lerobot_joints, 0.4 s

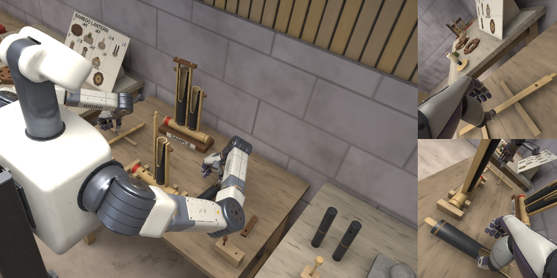R joints 49 19 -48 62 71 -75 -61, 603 -104 90, -2 -12 -99, 8 99 -12, 56, tips 15 11 124, 21 82 126, 4 83 125, -12 83 122, -28 85 110. L joints 53 47 -75 83 36 -96 125, 548 402 86, 0 0 -100, -5 -100 0, 27, tips 15 -26 125, 21 -68 126, 4 -68 125, -12 -69 122, -28 -71 109. Torso joints 736. Base. Camera -249 -607 1133, 64 41 -65, 61 -79 10
{"right_j1.pos": 48.6, "right_j2.pos": 19.1, "right_j3.pos": -48.4, "right_j4.pos": 61.9, "right_j5.pos": 70.8, "right_j6.pos": -74.8, "right_j7.pos": -60.9, "right_grip.pos": 59, "right_thumb_x.pos": 14.6, "right_thumb_y.pos": 11.2, "right_thumb_z.pos": 124.2, "right_index_x.pos": 21.2, "right_index_y.pos": 82.2, "right_index_z.pos": 125.5, "right_middle_x.pos": 3.7, "right_middle_y.pos": 82.6, "right_middle_z.pos": 124.9, "right_ring_x.pos": -12.5, "right_ring_y.pos": 82.6, "right_ring_z.pos": 122.0, "right_little_x.pos": -27.7, "right_little_y.pos": 85.0, "right_little_z.pos": 109.6, "left_j1.pos": 52.9, "left_j2.pos": 47.5, "left_j3.pos": -74.6, "left_j4.pos": 83.4, "left_j5.pos": 36.3, "left_j6.pos": -95.9, "left_j7.pos": 125.2, "left_grip.pos": 28, "left_thumb_x.pos": 15.1, "left_thumb_y.pos": -25.9, "left_thumb_z.pos": 124.5, "left_index_x.pos": 20.9, "left_index_y.pos": -67.7, "left_index_z.pos": 125.6, "left_middle_x.pos": 3.9, "left_middle_y.pos": -68.1, "left_middle_z.pos": 125.0, "left_ring_x.pos": -12.3, "left_ring_y.pos": -68.5, "left_ring_z.pos": 121.8, "left_little_x.pos": -27.8, "left_little_y.pos": -70.5, "left_little_z.pos": 109.4, "t1.pos": 735.9, "forward.pos": 0.0, "left.pos": 0.0, "turn_left.pos": 0.0}

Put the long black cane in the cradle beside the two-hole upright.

{"right_j1.pos": 47.0, "right_j2.pos": 17.9, "right_j3.pos": -49.1, "right_j4.pos": 57.4, "right_j5.pos": 69.5, "right_j6.pos": -71.6, "right_j7.pos": -64.1, "right_grip.pos": 58, "right_thumb_x.pos": 14.6, "right_thumb_y.pos": 11.6, "right_thumb_z.pos": 124.2, "right_index_x.pos": 21.2, "right_index_y.pos": 81.8, "right_index_z.pos": 125.5, "right_middle_x.pos": 3.7, "right_middle_y.pos": 82.2, "right_middle_z.pos": 124.8, "right_ring_x.pos": -12.5, "right_ring_y.pos": 82.8, "right_ring_z.pos": 122.0, "right_little_x.pos": -27.7, "right_little_y.pos": 85.0, "right_little_z.pos": 109.6, "left_j1.pos": 49.8, "left_j2.pos": 44.2, "left_j3.pos": -75.2, "left_j4.pos": 76.9, "left_j5.pos": 33.9, "left_j6.pos": -90.8, "left_j7.pos": 125.7, "left_grip.pos": 28, "left_thumb_x.pos": 15.3, "left_thumb_y.pos": -25.9, "left_thumb_z.pos": 124.5, "left_index_x.pos": 21.0, "left_index_y.pos": -67.8, "left_index_z.pos": 125.7, "left_middle_x.pos": 3.9, "left_middle_y.pos": -68.3, "left_middle_z.pos": 125.0, "left_ring_x.pos": -12.3, "left_ring_y.pos": -68.5, "left_ring_z.pos": 121.9, "left_little_x.pos": -27.8, "left_little_y.pos": -70.8, "left_little_z.pos": 109.4, "t1.pos": 735.9, "forward.pos": 0.0, "left.pos": -0.1, "turn_left.pos": 0.0}
